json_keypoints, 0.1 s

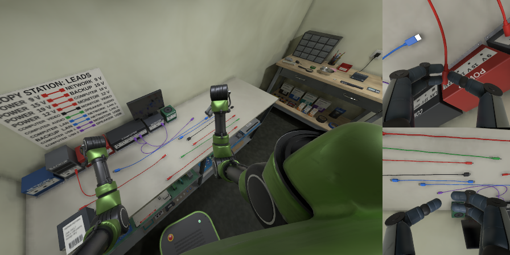R 584 -383 1106, 27 12 -96, -39 92 0, 16, tips 0 -17 130, 12 16 131, -12 16 131. L 652 325 945, 16 8 -98, 50 85 15, 6, tips 0 10 128, 12 -13 131, -12 -12 130. Base. Head -24 50. Camera 106 -32 1661, 58 -26 -77, -41 -91 0
{"right": {"points": [552.0, -397.2, 1220.3, 591.5, -399.5, 1105.6, 577.5, -366.3, 1105.8], "thumb": [0.0, -16.8, 129.8], "index": [11.5, 16.4, 131.0], "middle": [-11.5, 16.3, 130.7]}, "left": {"points": [633.4, 315.7, 1063.5, 658.5, 336.0, 947.2, 645.6, 314.1, 943.4], "thumb": [0.0, 10.3, 128.3], "index": [11.5, -12.6, 131.2], "middle": [-11.5, -12.5, 130.3]}, "base": [0.0, 0.0, 0.000], "head": [-0.420, 0.874]}

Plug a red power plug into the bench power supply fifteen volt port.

{"right": {"points": [551.3, -397.3, 1220.4, 590.8, -399.7, 1105.7, 576.9, -366.6, 1105.9], "thumb": [0.0, -16.8, 129.9], "index": [11.5, 16.9, 130.9], "middle": [-11.5, 17.1, 130.8]}, "left": {"points": [624.8, 333.5, 1062.4, 637.0, 349.1, 943.6, 632.8, 329.6, 942.3], "thumb": [0.0, 2.2, 123.8], "index": [11.5, -3.7, 126.9], "middle": [-11.5, -5.9, 127.0]}, "base": [0.0, -0.1, 0.000]}
